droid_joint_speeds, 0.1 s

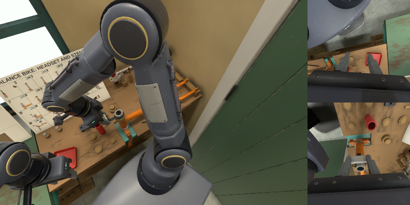R joints -38 26 -14 114 -28 67 151, 348 -150 968, -11 -32 -94, 95 -31 0, 39. L joints -38 7 6 125 -17 63 17, 260 68 1020, 0 0 -100, 59 81 0, 45. Torso joints 511. Base. Camera 15 -55 1512, 34 -43 -83, -78 -62 0

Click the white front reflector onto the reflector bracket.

[-0.01, -0.04, 0.02, 0.06, -0.05, -0.05, -0.06, 0.74, 0.00, 0.00, 0.00, 0.00, 0.00, 0.00, 0.00, 0.59, 0.000, 0.000, 0.000, 0.00]
